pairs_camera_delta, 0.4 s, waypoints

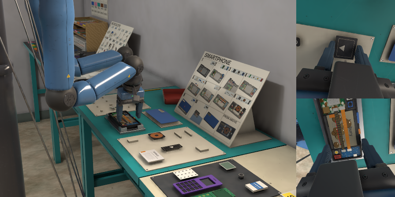R -77 69 1534, -10 85 51, 91 -13 40, 70. L -49 2 1815, 25 90 37, 40 25 -88, 47. Base. Camera 585, 0 -95 -31

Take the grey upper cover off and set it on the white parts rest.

R: position x=+0 y=+0 z=+0 rotation rx=+0.1 ry=+0.0 rz=+0.1 | L: position x=+0 y=+6 z=+2 rotation rx=+0.3 ry=+0.0 rz=-0.1 grip=-3 | base forward=+0 left=+0 turn_left=+0.0
